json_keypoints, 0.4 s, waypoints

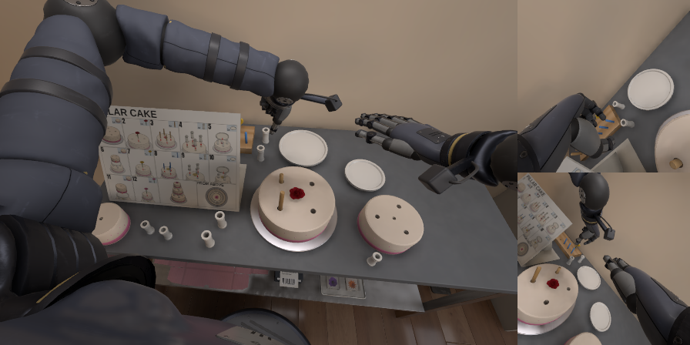R 492 -65 296, 15 16 -98, 70 68 22, 29, tips 55 104 74, 27 143 97, 4 154 102, -18 145 98, -40 123 85. L 584 203 230, -6 22 -97, -96 -27 0, 20, tips 15 -22 124, 15 -71 125, 7 -44 74, -10 -40 66, -22 -39 60. Base. Head 25 53. Camera 117 32 665, 55 26 -80, 42 -91 0
{"right": {"points": [474.6, -83.8, 412.8, 475.0, -81.3, 290.3, 509.9, -47.9, 301.1], "thumb": [55.5, 103.9, 74.4], "index": [26.5, 143.1, 97.0], "middle": [4.2, 153.7, 101.9], "ring": [-17.6, 144.7, 97.7], "little": [-40.2, 122.8, 84.9]}, "left": {"points": [591.2, 177.0, 347.0, 565.0, 197.5, 230.0, 603.6, 208.2, 230.1], "thumb": [14.7, -22.5, 124.0], "index": [15.0, -71.4, 124.8], "middle": [6.6, -43.6, 73.8], "ring": [-10.0, -40.2, 65.6], "little": [-21.7, -39.1, 59.6]}, "base": [0.0, 0.0, 0.000], "head": [0.437, 0.923]}

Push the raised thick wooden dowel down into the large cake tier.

{"right": {"points": [456.3, 19.7, 327.8, 468.4, 35.1, 206.8, 498.1, 71.3, 224.8], "thumb": [55.9, 103.7, 74.4], "index": [26.5, 143.2, 96.9], "middle": [4.1, 153.7, 101.9], "ring": [-17.4, 144.8, 97.8], "little": [-40.1, 122.6, 85.1]}, "left": {"points": [655.5, 312.7, 318.4, 622.8, 322.6, 201.6, 653.9, 347.5, 201.8], "thumb": [14.7, -22.6, 124.0], "index": [15.0, -71.2, 124.7], "middle": [6.5, -43.7, 74.0], "ring": [-10.1, -40.3, 65.7], "little": [-21.5, -39.0, 59.5]}}
